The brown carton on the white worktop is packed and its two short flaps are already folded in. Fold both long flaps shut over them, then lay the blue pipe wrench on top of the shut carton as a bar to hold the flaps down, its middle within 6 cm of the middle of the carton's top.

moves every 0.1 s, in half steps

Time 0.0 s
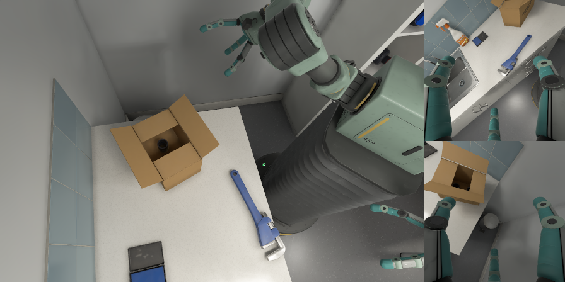C565 R519640390426565481474499596142t500418647i571541647m429541647e542578340 L612642254424565504505500600142t500582647i571459647m429459647e704641215

R504498501 L502498501
Rt500508503i497498502m503498502
Rt500537510i482491507m517490507
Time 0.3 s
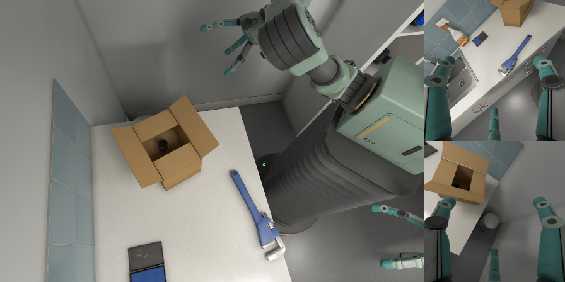C565 R519640390426565481474499597142t500420647i570541647m430541647e542578340 L612642254424565504505500600142t500582647i571459647m429459647e704641215

Rt500569507i462482510m536479510 L503498503
Rt500590489i452477507m546473507
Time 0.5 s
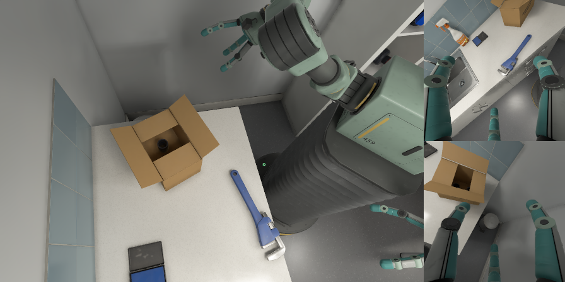C565 R519640390426565481474498597100t500454657i555533653m444532653e542578340 L612642254424565504505500600142t500582647i571459647m429459647e704641215

Rt500576476i457479502m541475502
Rt500544479i474486499m525485499
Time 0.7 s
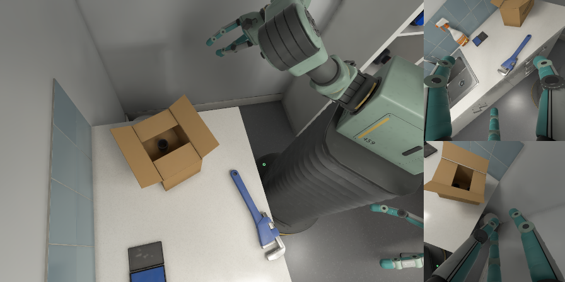C565 R519640390426565481474498596035t500513645i525519657m473515657e542578340 L612642254424565504505500600142t500582647i571459647m429459647e704641215

Ri492496499m507496499
Rt500505496i498499499m501499499
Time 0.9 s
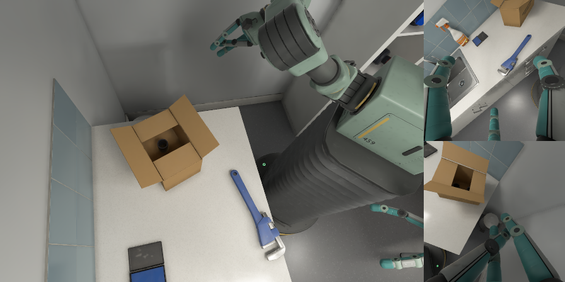C565 R519640390426565481474498596030t500528635i515514656m482509656e542578340 L612642254424565504505500600142t500582647i571459647m429459647e704641215

Rt500495503i493494491m504498492
Rt500481511i496494475m506497475
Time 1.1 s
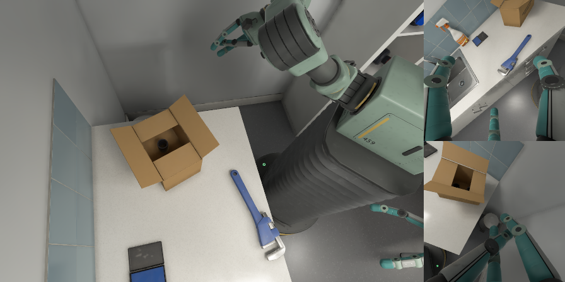C565 R519640390426565481474498596027t500529634i513512654m484509654e542578340 L612642254424565504505500600142t500582647i571459647m429459647e704641215

Rt500472514i503497458m501500459
Rt500480509i506501465m496503465
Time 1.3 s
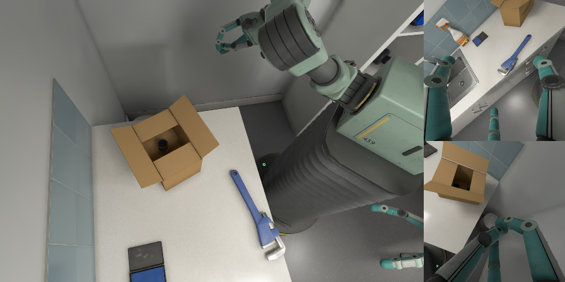C565 R519640390426565481474498596014t500519639i512505634m488505633e542578340 L612642254424565504505500600142t500582647i571459647m429459647e704641215

Rt500484507i503504475m496505476
Rt500493502i502503490m497503493
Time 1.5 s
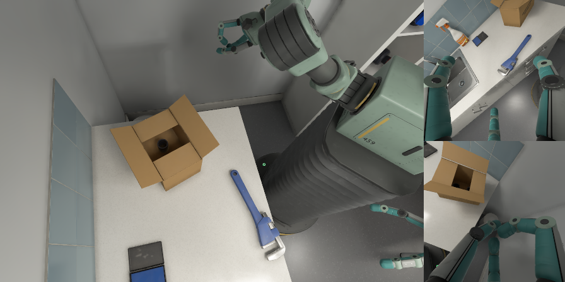C565 R519640390426565481474498596008t500504646i513508612m486508613e542578340 L612642254424565504505500600142t500582647i571459647m429459647e704641215

Rt500495501i503502497m498502497
Ri502501499m499501498
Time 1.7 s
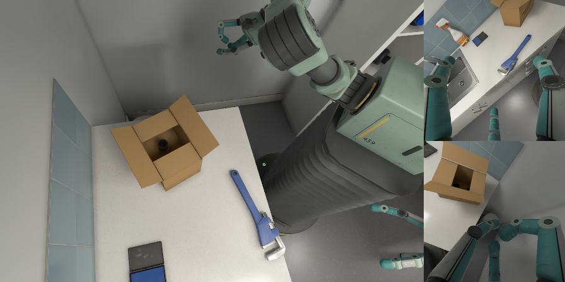C565 R519640390426565481474498596009t500503646i515509609m484509611e542578340 L612642254424565504505500600142t500582647i571459647m429459647e704641215

R501500498510488503500t500498500
R501506490526472503500
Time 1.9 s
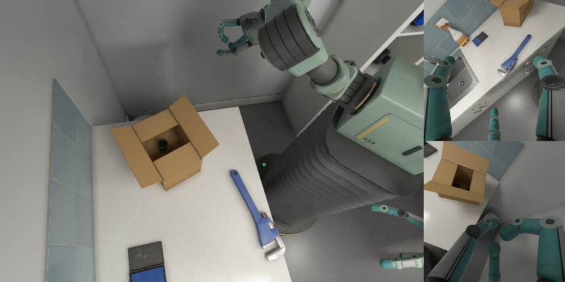C565 R519640390427565481473497596009t500500647i516509609m484510609e542577340 L612642254424565504505500600142t500582647i571459647m429459647e704641215

R499512483540454506500m500500499
R500514479548444508500
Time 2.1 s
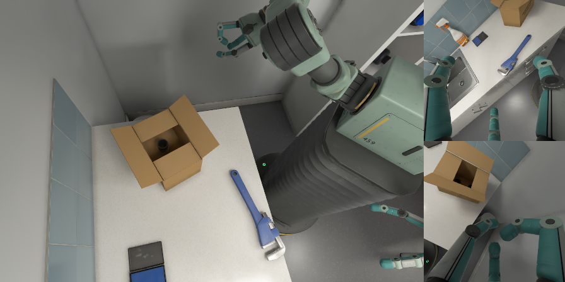C565 R519641389428566479462487592009t500500647i516509609m484510609e543577339 L612642254424565504505500600142t500582647i571459647m429459647e704641215

R500516477552440507500
R500516477552440507500
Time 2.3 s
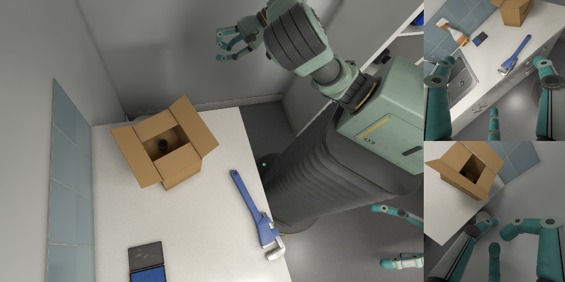C565 R518642387430568478451477584009t500500646i516509609m484510608e544576338 L612642254424565504505500600142t500582647i571459647m429459647e704641215

R499516477552440507500
R499516475552440507500
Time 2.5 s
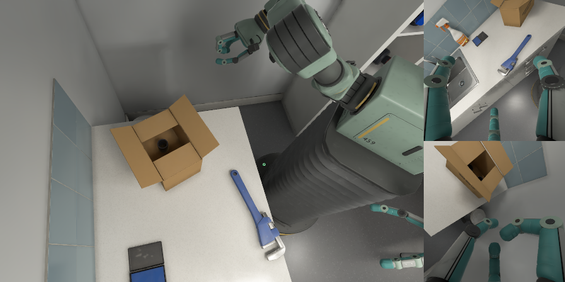C565 R518644384433570476435461566009t500500646i516509609m484510608e545575336 L612642254424565504505500600142t500582647i571459647m429459647e704641215

R499516475552440509500
R499516475553440509500
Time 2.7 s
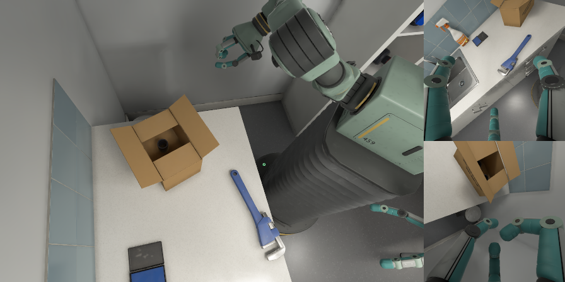C565 R518646382436573475427451547009t500500646i516509609m484510608e547575334 L612642254424565504505500600142t500582647i571459647m429459647e704641215

R499516477552438509500e518502466
R499518477552438509500e519502464
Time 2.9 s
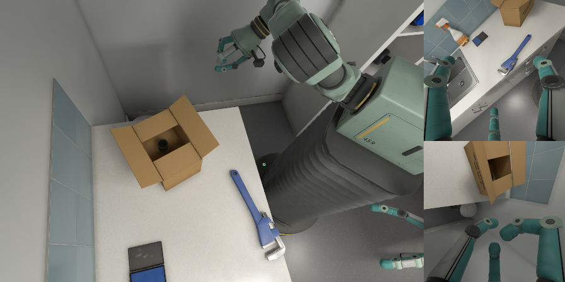C565 R518648380438575476421444526009t500500646i516509609m484510608e548576331 L612642254424565504505500600142t500582647i571459647m429459647e704641215

R499518477550436508500
R499518477550436508500
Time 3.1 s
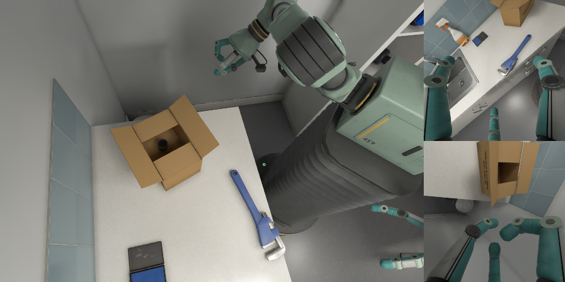C565 R517649378441577476420440503009t500500646i516509609m484510608e549575329 L612642254424565504505500600142t500582647i571459647m429459647e704641215

R499520477548436508500
R499520477547436510500
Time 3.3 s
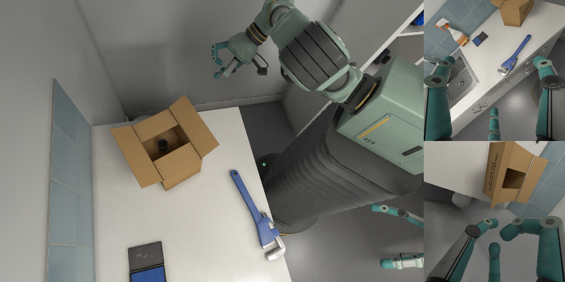C565 R517651376444579476423439479009t500500646i516509609m484510608e550576327 L613642254424565504505500600142t500582647i571459647m429459647e704641215

R499522475545434509500
R499522475543434510500
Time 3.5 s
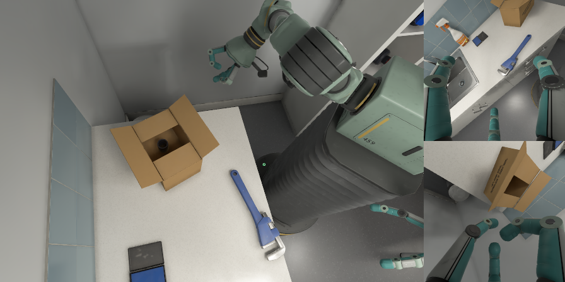C565 R517653374446581477431442457009t500500646i516509609m484510608e551576325 L612642254424565504505500600142t500582647i571459647m429459647e704641215

R499522477543432510500
R500524477541432508500
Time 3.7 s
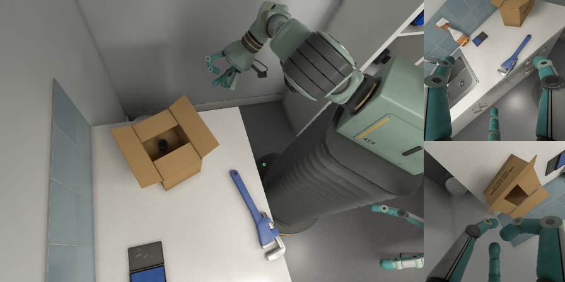C565 R517655371448582477442446438009t500500646i516509609m484510608e552577323 L612642254424565504505500600142t500582647i571459647m429459647e704641215

R499524477541430508500
R499526475540430507500e512508474
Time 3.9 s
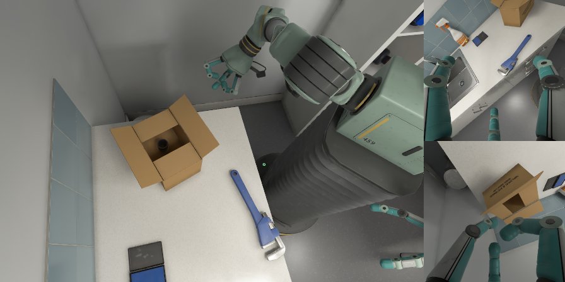C565 R517658369451584477457454422009t500500646i516509609m484510608e553577322 L613642254424565504505500600142t500582647i571459647m429459647e704641215

R499526475540430507500e511508478
R499526477538430507500
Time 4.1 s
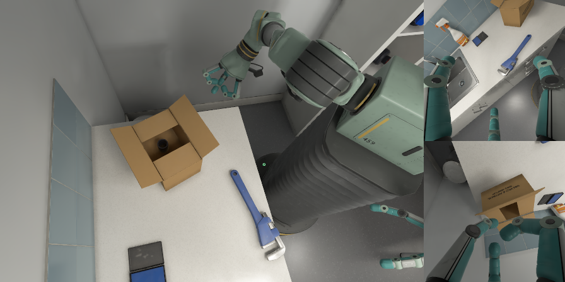C565 R516660367454586477475463410009t500500646i516509609m484510608e553578320 L612642254424565504505500600142t500582647i571459647m429459647e704641215

R499526477538430507500
R499528477536428506500
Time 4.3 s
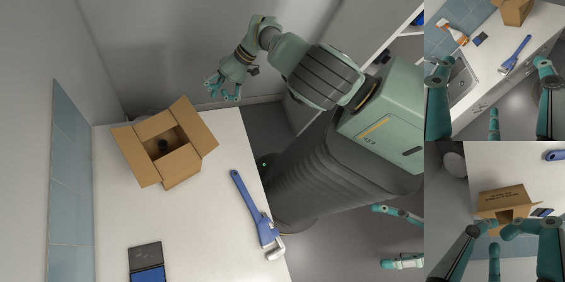C565 R516663365458588478495473404009t500500646i516509609m484510608e554578319 L613642254424565504505500600142t500582647i571459647m429459647e704640215

R499528475536428506500
R499528477536428506500
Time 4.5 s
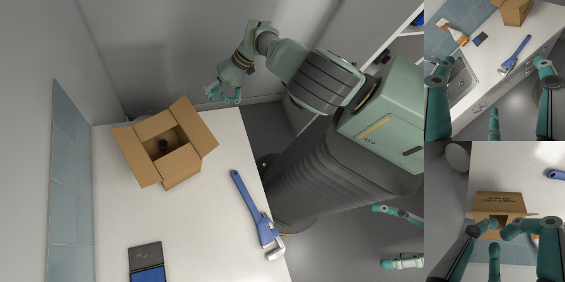C565 R516665363461589478516483403009t500500646i516509609m484510608e554579317 L613642254424565504505500600142t500582647i571459647m429459647e704641215

R499528477536428506500
R497528474536428506500
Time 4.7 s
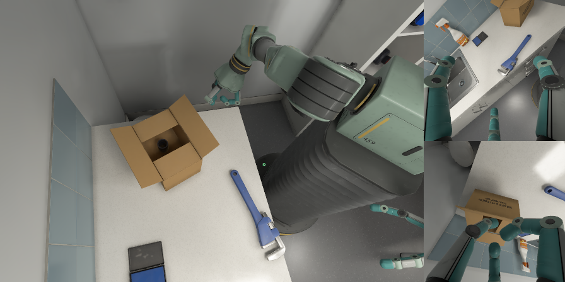C565 R516668361464591480536494407009t500500646i516509609m484510608e555581315 L612642254424565504505500600142t500582647i571459647m429459647e704641215

R499526477534432506500e515522465
R499524477532436505500e516520465
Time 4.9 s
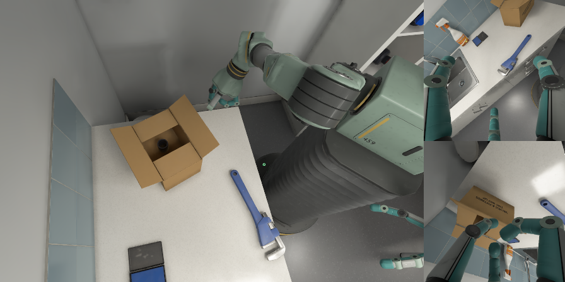C565 R515670359466592482554503416009t500500646i516509609m484510608e556583312 L612642254424565504505500600142t500582647i571459647m429459647e704641215

R501516484524452505500
R500510492514472502500
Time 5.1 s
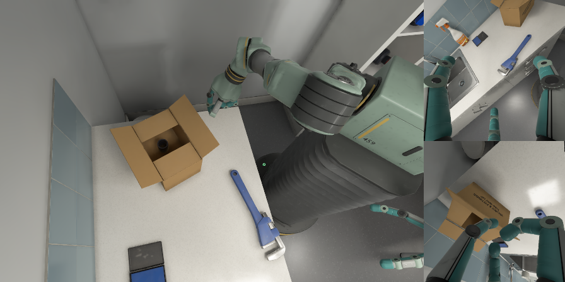C565 R515672357468593484567511427009t500500646i516509609m484510608e557584310 L613642254424565504505500600142t500582647i571459647m429459647e704641215

R502502499
hold
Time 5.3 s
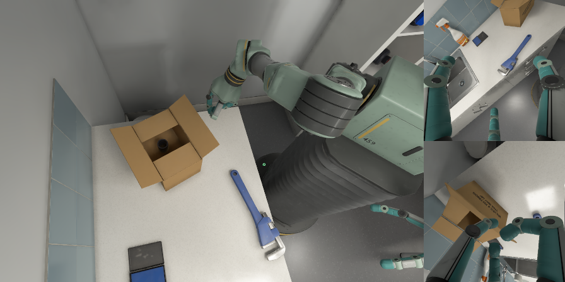C565 R515673356468594485570513430009t500500646i516509609m484510608e557584309 L613642254424565504505500600142t500582647i571459647m429459647e704640215

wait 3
R503496503
hold
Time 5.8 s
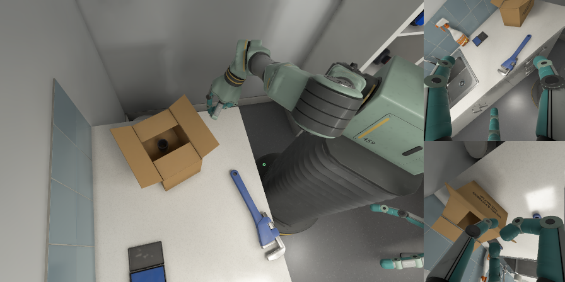C565 R515673356468594485570513430009t500500646i516509609m484510608e557584309 L613642254424565504505500600142t500582647i571459647m429459647e704641215

hold
hold
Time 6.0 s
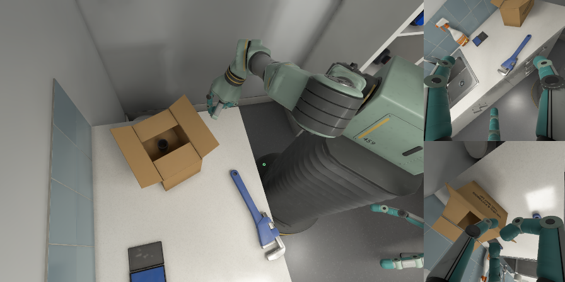C565 R515673357468594485570513430009t500500646i516509609m484510608e557584309 L613642254424565504505500600142t500582647i571459647m429459647e704641215

R497526497
R490554491
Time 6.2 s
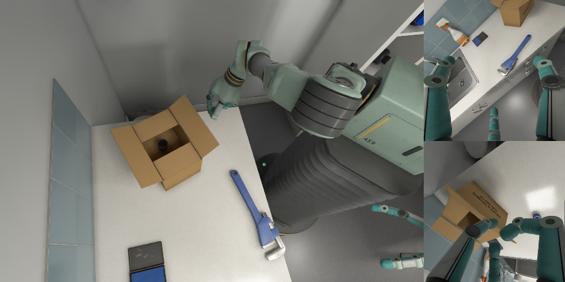C565 R515675356468594485570513430009t500500646i516509609m484510608e557584309 L613642254424565504505500600142t500582647i571459647m429459647e704641215

R487572488
R484568489
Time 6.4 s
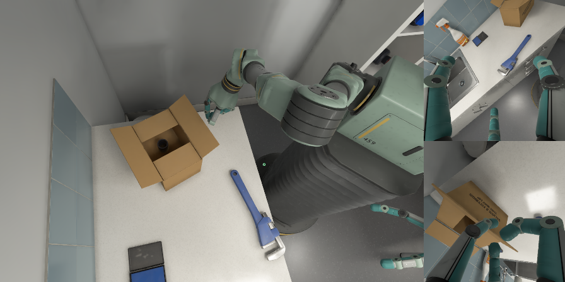C565 R514680355468594485570513430009t500500646i516509609m484510608e553590307 L613642254424565504505500600142t500582647i571459647m429459647e704641215

R483542489
R479512487
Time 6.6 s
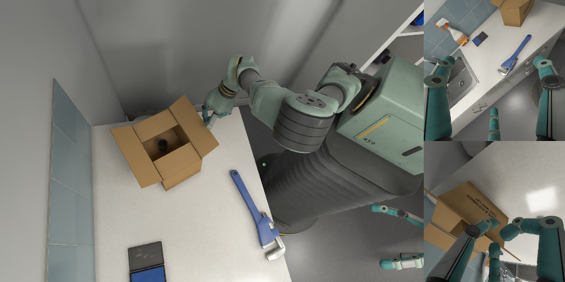C565 R512685354469594485570512430009t500500646i516509609m484510608e551595306 L612642254424565504505500600142t500582647i571459647m429459647e704641215

R475478484
R472454481e529480488
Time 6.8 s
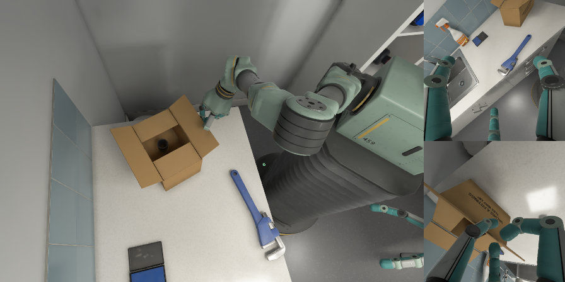C565 R510683353469594485570512430009t500500646i516509609m484510608e551595305 L612642254424565504505500600142t500582647i571459647m429459647e704640215

R466446475e533476487
R457448471
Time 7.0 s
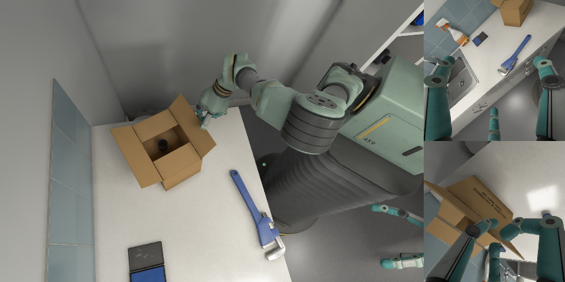C565 R507679350468594485570512430009t500500646i516509609m484510608e554593305 L613642254424565504505500600142t500582647i571459647m429459647e704640215

R448460466
R438472461
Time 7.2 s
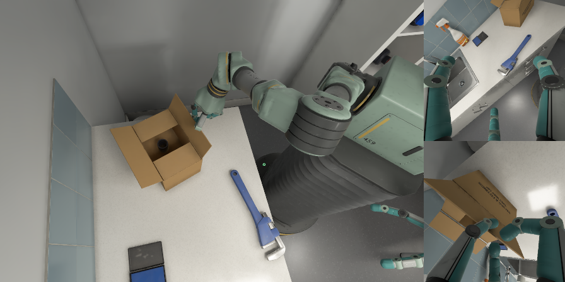C565 R502676347468594485570512430009t500500646i516509609m484510608e556592304 L613642254424565504505500600142t500582647i571459647m429459647e704640215

R431488457
R428502454
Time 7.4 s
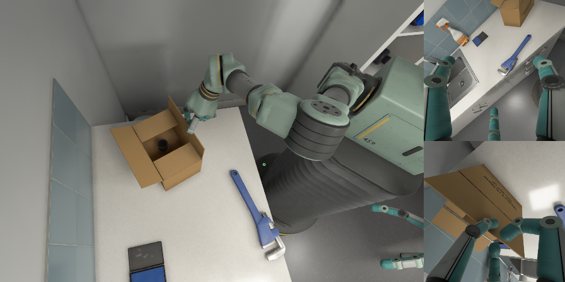C565 R496675344469594485570513430009t500500646i516509609m484510608e556594302 L613642254424565504505500600142t500582647i571459647m429459647e704641215

R432522455
R438540461
